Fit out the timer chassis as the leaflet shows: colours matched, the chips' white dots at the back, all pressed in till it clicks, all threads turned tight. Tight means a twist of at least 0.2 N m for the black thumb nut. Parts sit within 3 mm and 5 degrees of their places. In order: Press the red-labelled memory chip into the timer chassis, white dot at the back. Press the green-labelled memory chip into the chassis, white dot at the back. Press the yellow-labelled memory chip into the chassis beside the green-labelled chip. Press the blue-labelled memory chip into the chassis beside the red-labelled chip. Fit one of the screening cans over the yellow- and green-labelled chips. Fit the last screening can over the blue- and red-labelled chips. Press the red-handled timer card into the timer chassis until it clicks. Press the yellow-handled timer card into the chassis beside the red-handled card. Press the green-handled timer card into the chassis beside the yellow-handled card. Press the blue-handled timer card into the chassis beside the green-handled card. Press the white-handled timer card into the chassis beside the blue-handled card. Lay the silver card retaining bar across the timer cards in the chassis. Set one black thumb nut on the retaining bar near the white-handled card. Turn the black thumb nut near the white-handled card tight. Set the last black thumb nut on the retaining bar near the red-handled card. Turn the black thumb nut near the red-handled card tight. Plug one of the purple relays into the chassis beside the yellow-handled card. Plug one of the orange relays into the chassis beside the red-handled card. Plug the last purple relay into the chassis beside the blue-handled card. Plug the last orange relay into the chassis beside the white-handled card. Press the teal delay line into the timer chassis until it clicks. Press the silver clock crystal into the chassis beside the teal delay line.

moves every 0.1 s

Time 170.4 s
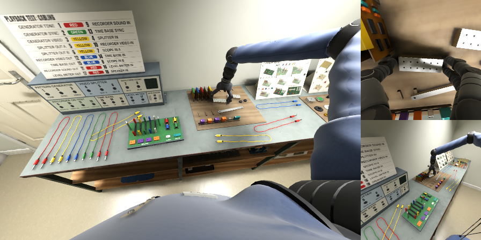C552 R581672433500600500600500492118t500429676i515569678m485569678e638537353 E493552

Rt500509500i500496500m500496500
Ri500488500m500488500
Ri500488500m500488500
Rt500507500i500495500m500495500
Rt500503501i500496500m500496500
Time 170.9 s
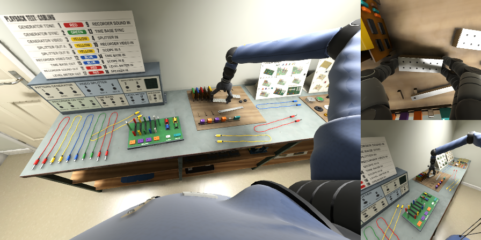C552 R581672433500600500600500492102t500436676i515560678m485560678e638537353 E493552

Rt500520501i500484500m500484500
Rt500535497i500471498m500471498
Rt500541494i500468497m500468497
Rt500543493i500465496m500465496
Rt500539494i500467496m500467496
Rt500535496i500470497m500470497
Rt500531497i500473498m500473498
Rt500528497i500476498m500476498
R499497499t500525498i500478498m500478498
R499492499t500524499i500479499m500479499
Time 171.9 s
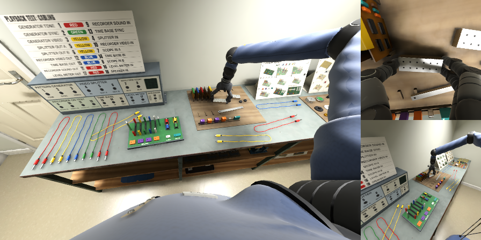C552 R581672433500600500600500492098t500438677i515558678m485558678e638537353 E493552

R499485499t500523499i500480499m500480499
R499473499t500522499i500481499m500481499
R499464498t500522499i500482499m500482499e500482497
R495460496500501500500t500521499
R489462493500503500500i500483499
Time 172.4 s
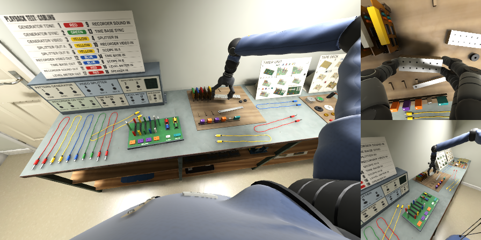C552 R580658433500600500600500492099t500437677i515558678m485558678e640529351 E493552

R479469486499506500500
R468477479499510499500
R457485473500516499500
R450493468500521500500t500520499m500483499
R447498465499524500500e486504511
